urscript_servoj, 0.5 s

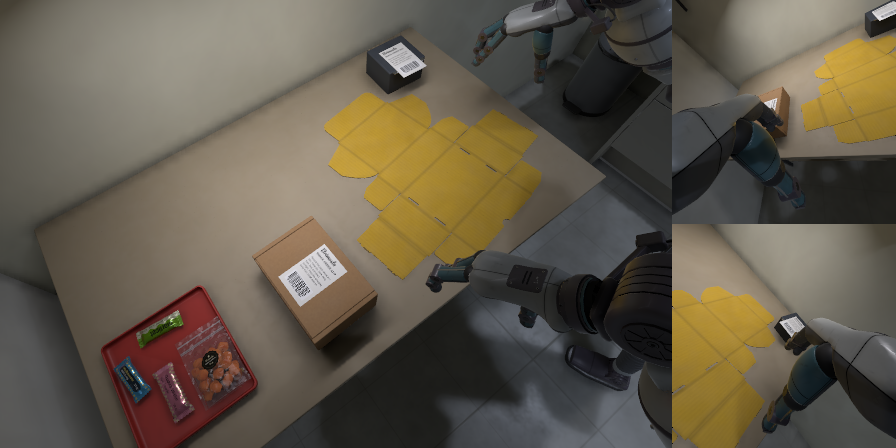R joints 61 11 -26 105 10 -100 28, 777 -63 162, 0 0 -100, 100 0 0, 119, tips 21 -14 152, 30 130 154, 6 130 155. L joints 36 51 8 113 49 -86 13, 652 494 188, 0 0 -100, -100 0 0, 119, tips 21 13 152, 30 -130 154, 6 -130 154. Torso joints 469. Base. Camera 754 738 776, 26 -38 -89, -87 -49 -4
servoj([1.0696, 0.1957, -0.4578, 1.8309, 0.1793, -1.7418, 0.4967]) # right
rq_move(0) # right
set_thumb([0.021, -0.014, 0.152]) # right
set_index([0.030, 0.130, 0.154]) # right
set_middle([0.006, 0.130, 0.155]) # right
servoj([0.6286, 0.8902, 0.1467, 1.9791, 0.8621, -1.5061, 0.2260]) # left
rq_move(0) # left
set_thumb([0.021, 0.013, 0.152]) # left
set_index([0.030, -0.130, 0.154]) # left
set_middle([0.006, -0.130, 0.154]) # left
set_torso([0.469])
set_base([0.000, 0.000, 0.0000])

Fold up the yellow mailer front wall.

servoj([1.0700, 0.1956, -0.4582, 1.8301, 0.1789, -1.7421, 0.4965]) # right
servoj([0.6281, 0.8897, 0.1472, 1.9789, 0.8625, -1.5052, 0.2258]) # left
set_base([0.016, 0.085, -0.1120])
